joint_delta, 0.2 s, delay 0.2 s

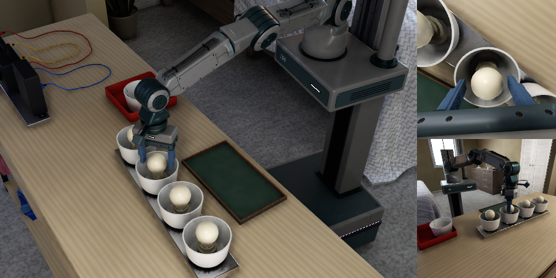R joints -24 75 -23 35 23 73 142, 746 222 116, 1 0 -100, 75 -66 0, 72. Torso joints 591. Camera 1050 1220 1087, -32 -69 -65, -91 42 0

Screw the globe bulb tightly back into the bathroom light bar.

R464367499703504364453500
